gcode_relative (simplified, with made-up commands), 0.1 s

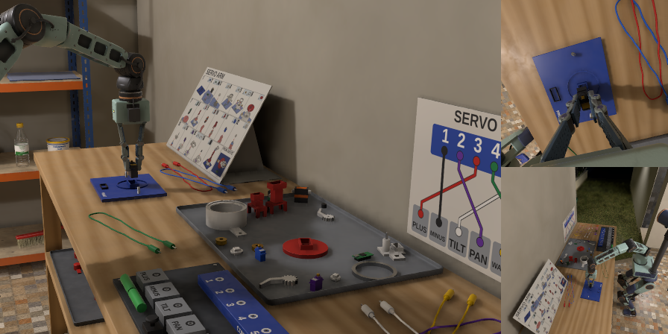R 514 389 80, 0 -1 -100, 100 -4 0, 19. Base. Camera 95 -1373 540, 39 88 -25, 91 -40 1

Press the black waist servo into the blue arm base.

G91 G1 X-0.3 Y0.5 Z-1.9 A0.0 B0.0 C0.0 S0.0
